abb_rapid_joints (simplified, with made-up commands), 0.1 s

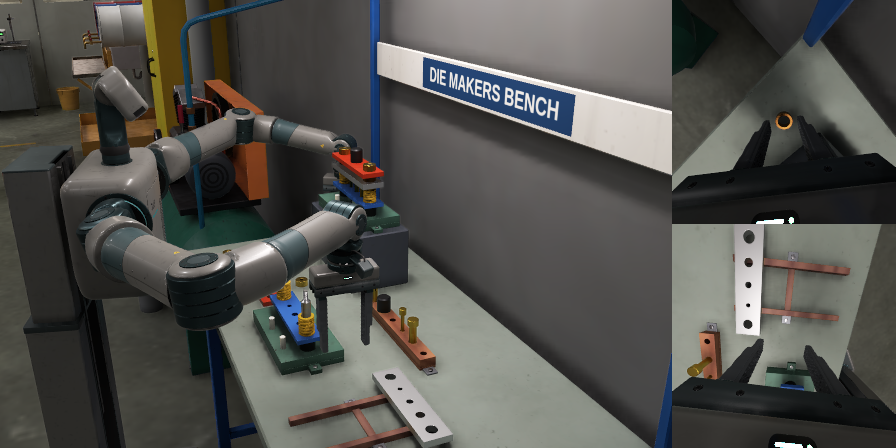R joints 105 63 -100 114 -82 90 -51, 527 -366 124, -1 1 -100, -98 -19 1, 75. L joints 100 59 -109 85 -84 80 -88, 635 485 39, 0 0 -100, 93 -37 0, 49. Torso joints 669. Base. Camera 393 -1531 832, 10 93 -36, 99 -11 -2
T_ROB_R: MoveAbsJ [105.5,63.2,-100.3,114.2,-81.7,90.3,-50.7], v10, fine, tool0;
T_ROB_R: g_MoveTo 75.3;
T_ROB_L: MoveAbsJ [100.0,59.2,-109.2,84.9,-84.0,79.6,-87.6], v10, fine, tool0;
T_ROB_L: g_MoveTo 49.4;
Set_torso [669.0];
Set_base [0.0,0.0,0.0];

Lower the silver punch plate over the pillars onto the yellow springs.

T_ROB_R: MoveAbsJ [103.8,61.3,-102.8,102.2,-83.8,87.9,-62.4], v500, fine, tool0;
T_ROB_L: MoveAbsJ [100.1,59.2,-109.2,85.0,-84.0,79.8,-87.6], v10, fine, tool0;
Set_torso [667.3];
Set_base [-0.2,0.0,0.0];
